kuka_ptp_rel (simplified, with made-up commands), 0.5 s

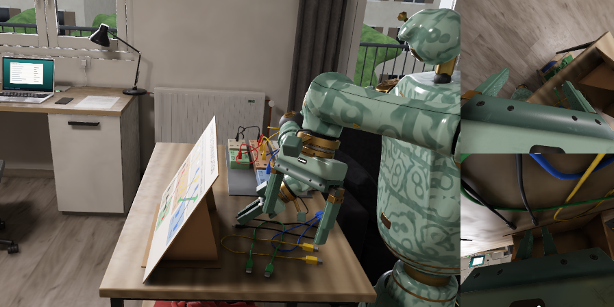R joints 80 13 -97 103 56 -112 -42, 547 -12 35, 75 -8 -65, 11 99 1, 20. L joints 137 59 -116 109 -120 107 -134, 503 344 237, 20 15 -97, 57 -82 -1, 110. Torso joints 269. Base. Camera 662 932 582, -7 -93 -36, -100 5 6

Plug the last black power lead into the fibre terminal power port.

R: PTP_REL {A1 -1.63, A2 -0.47, A3 -1.72, A4 -2.27, A5 -3.31, A6 2.91, A7 -0.31}
L: PTP_REL {A1 -0.09, A2 -0.09, A3 0.00, A4 -0.14, A5 0.03, A6 -0.06, A7 -0.03}
